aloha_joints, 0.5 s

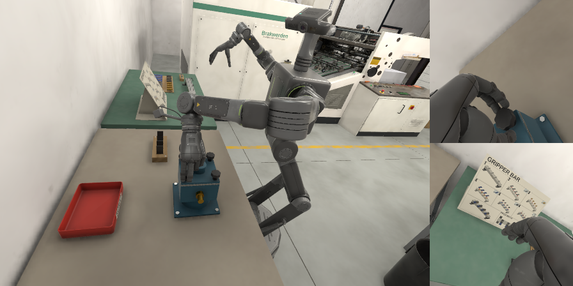R joints 117 91 -78 124 -89 91 -146, 332 -386 365, 0 0 -100, 100 0 0, 96, tips 15 -12 123, 21 106 124, 4 106 125, -13 107 122, -28 104 102. L joints 113 60 -122 101 76 -105 139, 420 437 184, 0 -1 -100, 21 -98 1, 32, tips 15 -23 124, 24 -70 126, 6 -69 125, -10 -42 56, -22 -42 51. Torso joints 385. Base. Camera 373 945 641, -5 -84 -54, -99 -2 13
[1.979, 1.040, -2.130, 1.768, 1.321, -1.826, 2.426, 0.33, 0.015, -0.023, 0.124, 0.024, -0.070, 0.126, 0.006, -0.069, 0.125, -0.010, -0.042, 0.056, -0.022, -0.042, 0.051, 2.035, 1.583, -1.357, 2.172, -1.551, 1.596, -2.553, 1.00, 0.015, -0.012, 0.123, 0.021, 0.106, 0.124, 0.004, 0.106, 0.125, -0.013, 0.107, 0.122, -0.028, 0.104, 0.102, 0.385, 0.000, 0.000, 0.000]

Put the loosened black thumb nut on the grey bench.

[2.054, 1.435, -2.108, 2.063, 0.977, -1.309, 1.340, 0.39, 0.015, -0.021, 0.124, 0.023, -0.073, 0.126, 0.006, -0.073, 0.125, -0.010, -0.041, 0.063, -0.021, -0.039, 0.060, 2.034, 1.583, -1.358, 2.171, -1.552, 1.596, -2.553, 1.00, 0.015, -0.012, 0.123, 0.021, 0.106, 0.124, 0.004, 0.106, 0.125, -0.013, 0.107, 0.122, -0.028, 0.104, 0.102, 0.385, 0.000, 0.000, 0.000]
